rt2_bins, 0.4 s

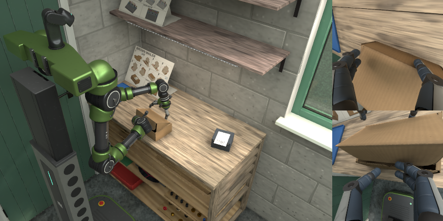R 466 -45 959, 58 32 -75, 18 -95 -27, 31, tips 0 -24 145, 12 24 147, -12 23 146. L 627 -29 957, 0 44 -90, 7 -90 -43, 120, tips 0 69 145, 12 -68 147, -12 -68 147. Camera -544 -1165 2274, 58 53 -62, 67 -74 0

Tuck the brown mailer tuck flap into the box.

0 127 128 126 129 135 128 191 128 128 128 128 127 128 128 128 128 117 126 128 129 128 175 12 128 128 128 128 128 128 128 128 128
